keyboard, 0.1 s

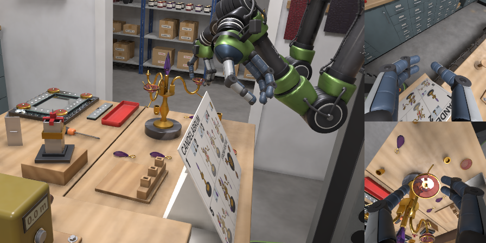R 99 369 1290, -1 100 0, 67 1 -74, 63, tips 0 -41 145, 12 40 147, -12 40 146. L 170 210 652, 44 64 -63, -84 3 -55, 22, tips 0 20 146, 12 -19 147, -12 -19 147. Base. Camera 602, 3 39 92, 100 -9 0

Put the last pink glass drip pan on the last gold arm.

R> r5 L> x1
